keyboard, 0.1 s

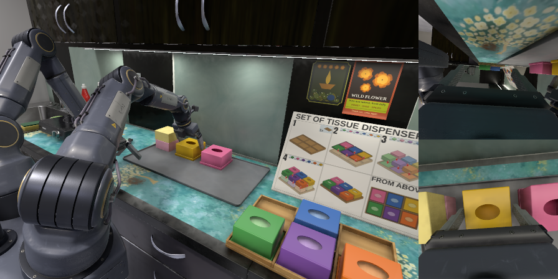R -71 404 983, 22 91 34, 84 0 -54, 110. L -299 392 760, 75 46 -48, 54 0 84, 110. Base. Camera 462, 1 36 93, 100 -3 0

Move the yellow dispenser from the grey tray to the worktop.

R> x24
